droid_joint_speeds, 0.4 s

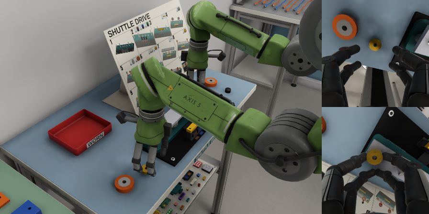R joints -3 -20 73 51 48 -131 -73, 486 -175 952, 0 1 -100, -55 83 0, 24, tips 18 -21 146, 18 19 146, -18 5 145, -18 -6 145. L joints -4 -44 88 55 42 -121 150, 413 174 933, 0 -1 -100, 26 -97 1, 60, tips 18 39 146, 18 -37 146, -18 -37 146, -18 37 146. Torso joints 809. Base. Camera 75 637 1530, 45 -67 -59, -82 -57 2

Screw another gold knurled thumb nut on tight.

[0.08, -0.10, 0.29, -0.30, -0.13, 0.19, 1.89, 0.93, 0.000, 0.000, 0.000, 0.000, 0.000, 0.000, 0.000, 0.000, 0.000, 0.000, 0.000, 0.000, 0.00, -0.01, 0.00, 0.00, 0.00, 0.00, 0.00, 0.62, 0.000, -0.014, 0.000, 0.000, 0.010, 0.000, 0.000, 0.010, 0.000, 0.000, -0.010, 0.000, -0.001, 0.000, 0.000, 0.000]
